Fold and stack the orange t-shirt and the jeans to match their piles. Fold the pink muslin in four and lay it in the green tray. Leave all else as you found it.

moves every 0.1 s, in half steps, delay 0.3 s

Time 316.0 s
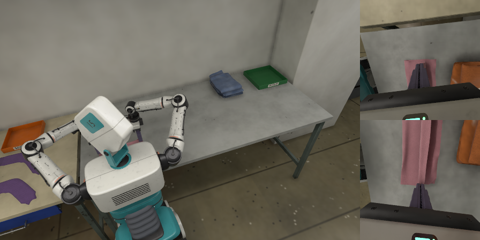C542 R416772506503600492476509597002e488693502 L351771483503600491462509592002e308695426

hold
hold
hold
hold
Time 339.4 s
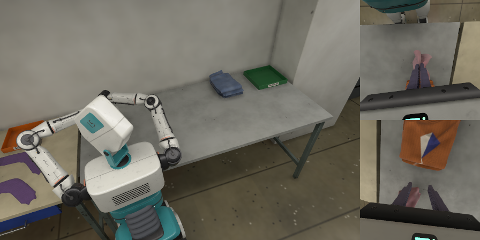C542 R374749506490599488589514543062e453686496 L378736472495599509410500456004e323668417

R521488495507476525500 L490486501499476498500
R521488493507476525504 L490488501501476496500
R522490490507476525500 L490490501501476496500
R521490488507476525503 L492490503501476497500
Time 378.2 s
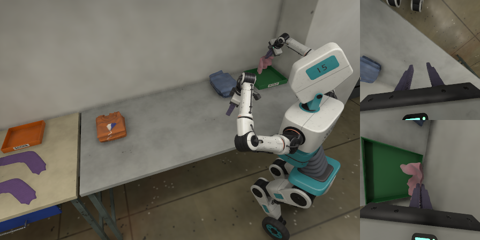C542 R665733693482582554474443578003e722698600 L558709498479594527453515413045e562684416

hold
hold
hold
hold
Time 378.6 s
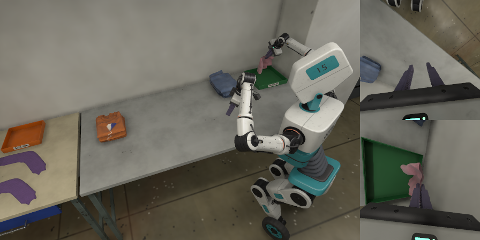C542 R665733693482582554474443578003e722698600 L558709498479594527454515413045e562684416

hold
hold
hold
hold
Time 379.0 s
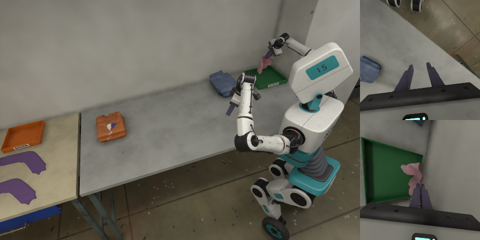C542 R665733693482582554474443578003e722698600 L558709498479594527454515413045e562684416

R501500502
R497502510503500501500
R493506517
R490510527503500501500
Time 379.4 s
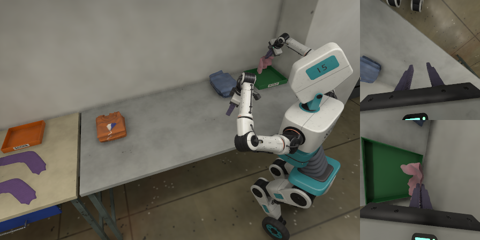C542 R665733694482582554474443578003e722698600 L558709498479594527454515413045e562684416

R490512531505500502500
R490514531507500502500
R491518529
R492518526504500501500
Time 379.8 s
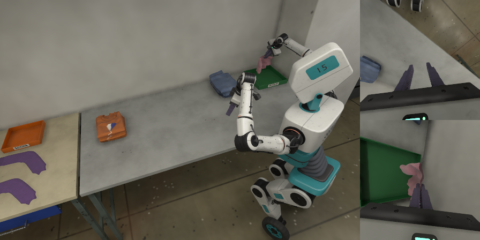C542 R663734698481581555475442577003e719699601 L558709498479594527454515413045e562684416

R493520522505500502500
R495522516505500502500
R496526512505500502500
R497530510505500502500
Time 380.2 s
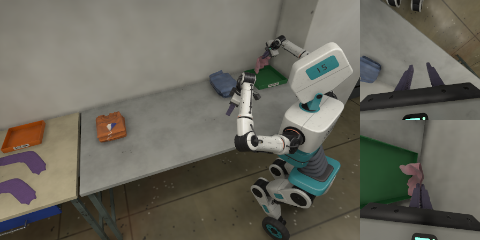C542 R661739704481579558475438575003e713702602 L558709498479594527454515413045e562684416

R498532507504500501500
R499530504504500501500
R500524500
R502518489503500501500
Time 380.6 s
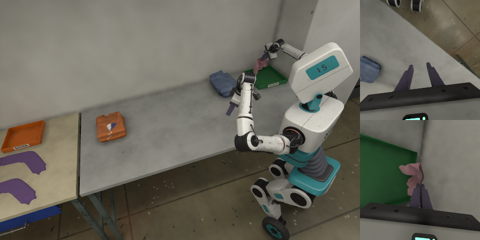C542 R661745706480576561476436573003e715705603 L558709498479594527453515413045e562684416

R507514478
R511510471
R511510464e547494488
R511512464501500502500
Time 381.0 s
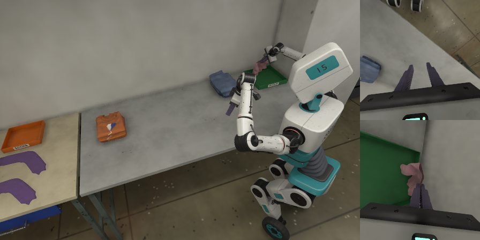C542 R661749705479575563476434571003e719706603 L558709498479594527454515413045e562684416

R512512466
R511514471
R510514473502500499500
R508516474
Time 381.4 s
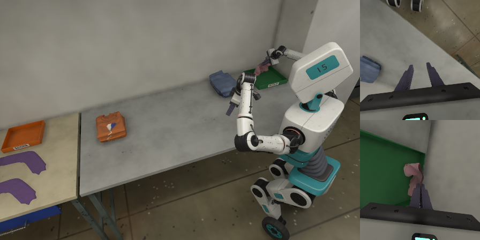C542 R664752698479574564477433571003e729706601 L558709498479594527454515413045e562684416

R508518474
R508518474
R508516474
R507512478
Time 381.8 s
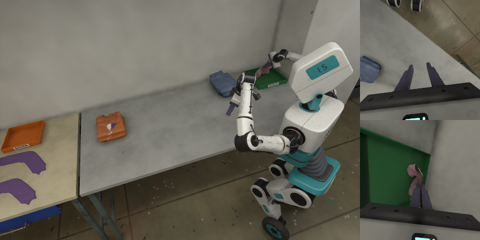C542 R666755691479574564477432570003e737708599 L558709498479594527454515413045e562684416

R504508486
R502506493
hold
R500500500
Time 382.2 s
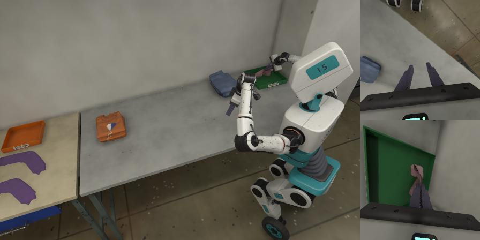C542 R667758687479574564477432570003e741710598 L558709498479594527454515413045e562684416

hold
R498500501503500501500
R499502498
R504508492
R506514485
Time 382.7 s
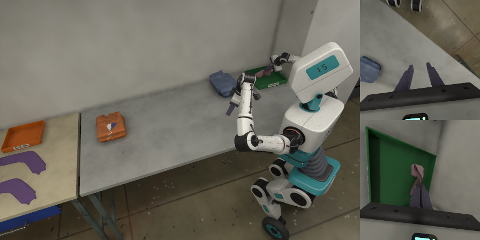C542 R667758686479573565477432570003e742710597 L558709498479594527454515413045e562684416

R508522480503500501500
R508526480
R507528478503500501500
R505528479503500501500
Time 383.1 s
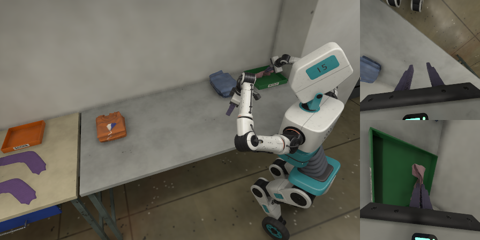C542 R668761684479573565477431569003e743711597 L558709498479594527454515413045e562684416

R506528481503500501500
R507528483
R507530483502500499500
R504528486
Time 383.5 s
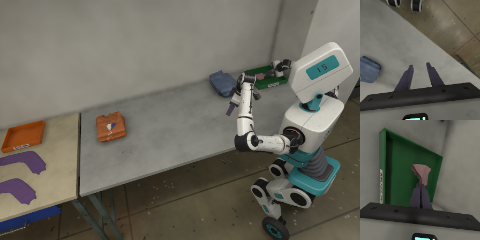C542 R670767679478571567478429567003e749715594 L558709498479594527454515413045e562684416

R503522490503500501500
R502514495
R501506497
hold
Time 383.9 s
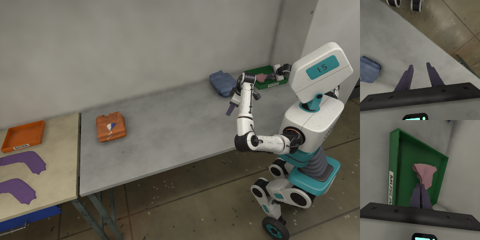C542 R671773676478570568478428566003e751717593 L558709498479594527454515413045e562684416

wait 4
R500498500500500500510
hold
hold
hold
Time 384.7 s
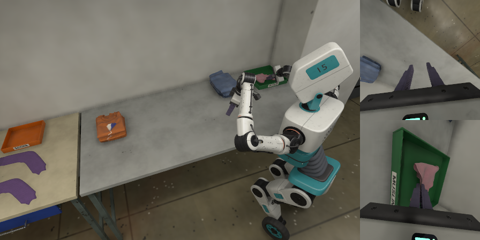C542 R671774676477570568478428566003e751718593 L558709498479594527454515413045e562684416

hold
hold
R499500498500500500512
R501498496
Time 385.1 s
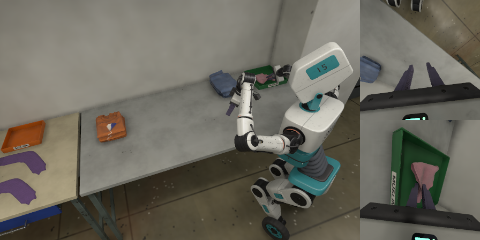C542 R671774676477570568478428566013e751718593 L558709498479594527454515413045e562684416

R503494490
R506488485
R509480478500500500504
R510470467
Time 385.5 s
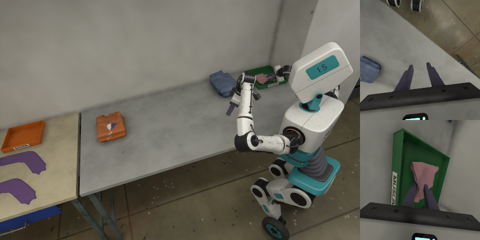C542 R671773675477570568478428566025e752718593 L558709498479594527454515413045e562684416

R512466462497500499500
R512464462495500498500
R514462466495500498506
R509458471493500498500
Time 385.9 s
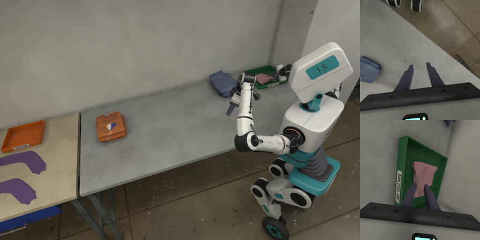C542 R673767668477570568478428566029e756719589 L558709498479594527454515413045e562684416

R511456477490500497506
R511454483490500497500
R515452488488500496506
R516450490488500496500
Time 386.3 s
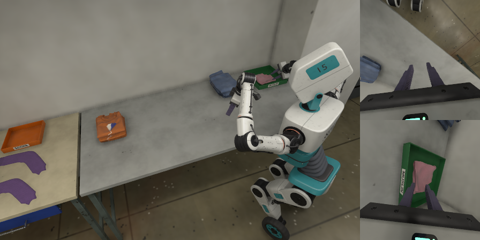C542 R676758661479574564477432570041e759719588 L558709498479594527454515413045e562684416

R516450492488500496508
R516452497488500496500
R513450502488500496509e482466508
R515450506485502494500e475464513
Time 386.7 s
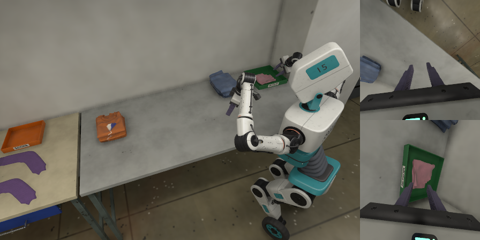C542 R680747659481580557475439575055e757717589 L558709498479594527454515413045e562684416

R515450507485502494509e471466514
R513456508485500494500e470466512
R512458511488500496504
R510468509490500495500
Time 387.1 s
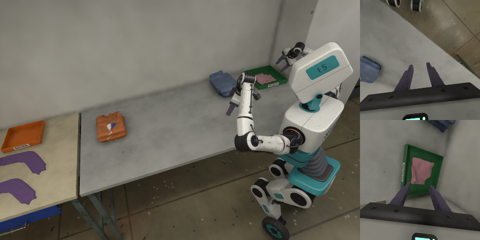C542 R682737660483585550473447581072e754711590 L558709498479594527454515413045e562684416

R506480506
R503490503497500499500
hold
hold
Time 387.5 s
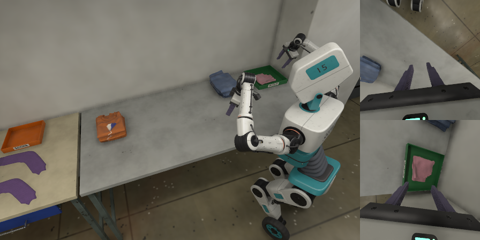C542 R685729661486590542471456585077e747704593 L558709498479594527454515413045e562684416

hold
R488498483500500500503 L500500500500500500506
R475492464500500500510 L500500500500500500516
R464486445499498498500
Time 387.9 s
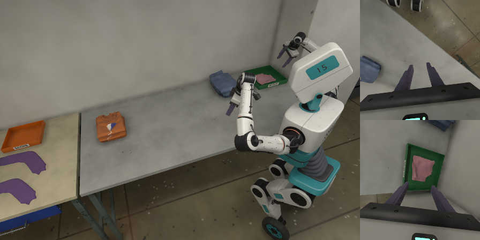C542 R685729662486590541471457585077e747704593 L558709498479594527454515413045e562684416

R456484433499498498516 L500500500500500500526
R452484428497498499500
R449482427497496499507 L500500500500500500511
R449482427497496497500e477470501
